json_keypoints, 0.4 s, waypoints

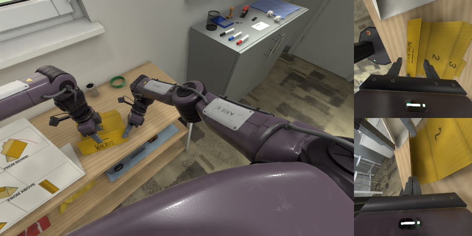R 508 83 27, -42 71 -57, 81 0 -59, 1. L 519 177 81, -10 0 -99, 99 -1 -10, 58. Base. Camera 122 -25 649, 51 -21 -83, -37 -93 0
{"right": {"points": [557.5, -1.8, 95.8, 499.2, 83.4, 33.7, 516.1, 83.4, 21.2]}, "left": {"points": [531.7, 177.2, 200.1, 558.4, 176.7, 76.8, 480.6, 177.4, 84.7]}, "base": [0.0, 0.0, 0.000]}

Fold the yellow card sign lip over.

{"right": {"points": [557.6, -1.6, 94.7, 499.9, 83.3, 31.7, 516.1, 83.2, 19.9]}, "left": {"points": [549.6, 157.6, 230.4, 596.0, 157.6, 113.0, 518.0, 157.1, 108.2]}, "base": [0.1, -0.1, 0.000]}
